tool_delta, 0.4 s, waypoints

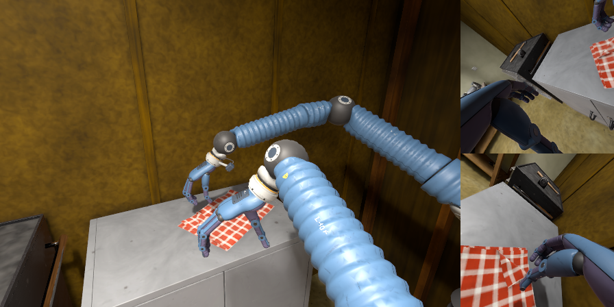R -110 467 799, 2 100 0, -98 3 -18, 39, tips 15 14 144, 23 68 142, 6 69 142, -10 69 137. L 9 388 461, 0 100 0, 100 0 3, 116, tips 15 27 139, 23 -111 142, 6 -111 142, -10 -112 137. Camera 1455, 0 33 94, 100 1 0

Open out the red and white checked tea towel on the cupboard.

R504531516499500499501t499499500i500500500m500500500r500500500 L500500500500500500500
